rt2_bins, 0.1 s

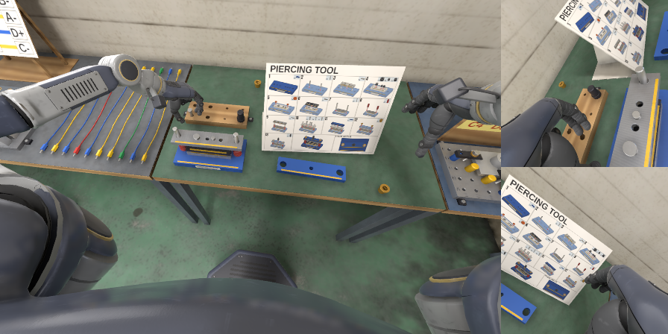R 431 -300 326, 0 0 -100, 100 0 0, 96, tips 15 -12 123, 21 106 124, 4 106 125, -13 107 122, -28 104 102. L 540 270 159, -3 -1 -100, -74 67 1, 44, tips 15 -17 124, 24 -76 125, 7 -76 125, -10 -40 65, -22 -39 60. Base. Head 8 62. Camera 96 9 694, 46 7 -88, 14 -99 0

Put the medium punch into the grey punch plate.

0 128 128 128 128 128 128 0 128 128 128 128 128 128 128 128 128 128 128 128 128 128 128 147 138 125 130 126 138 138 128 128 128 128 128 128 128 128 128 128 128 128 128 128 128 128 128 128 128 128
